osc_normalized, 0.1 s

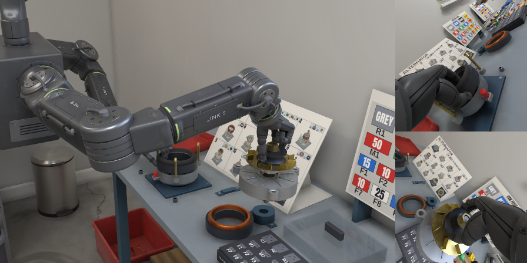R 485 -494 313, 0 0 -100, 91 41 0, 49, tips 12 13 104, 22 74 105, 6 73 105, -8 36 47, -18 35 42. L 444 21 79, 31 -23 -92, -73 56 -39, 12, tips 20 -27 103, 18 -55 105, 7 -49 105, -10 -51 102, -22 -56 92. Base. Camera -136 -1307 795, 44 81 -39, 88 -48 0

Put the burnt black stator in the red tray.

[-0.003, 0.003, 0.001, 0.000, 0.000, 0.000, 0.16, 0.000, 0.000, 0.000, 0.000, 0.000, 0.000, 0.000, 0.000, 0.000, 0.000, 0.000, 0.000, 0.000, 0.000, 0.000, -0.003, 0.003, 0.075, 0.003, -0.009, 0.005, 1.00, -0.010, 0.001, 0.000, 0.000, 0.000, 0.000, 0.000, 0.005, -0.006, -0.003, 0.008, -0.006, 0.005, 0.011, 0.000, 0.000, 0.000, 0.000]
